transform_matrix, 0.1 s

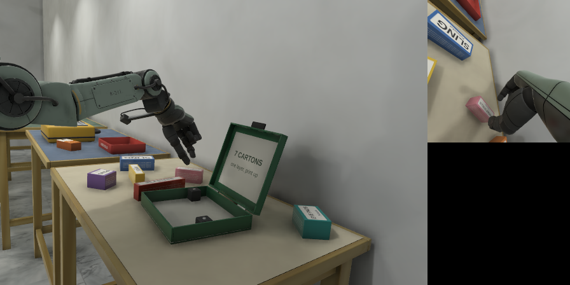R 759 -225 81, 10 -46 -88, 100 4 9, 27, tips 19 24 149, 19 88 150, 8 52 90, -13 48 80. Base. Camera -100 -488 274, 96 21 -16, 23 -97 7
matrix: 0.009 0.995 0.099 0.759 0.889 0.037 -0.456 -0.225 -0.457 0.093 -0.885 0.081; gripper: 0.027; thumb: 0.019 0.024 0.149; index: 0.019 0.088 0.150; middle: 0.008 0.052 0.090; ring: -0.013 0.048 0.080
base: 0.000 0.000 0.000

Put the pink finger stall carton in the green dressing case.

matrix: 0.023 0.994 0.103 0.759 0.886 0.027 -0.464 -0.228 -0.464 0.102 -0.880 0.075; middle: 0.008 0.053 0.090; ring: -0.014 0.048 0.080
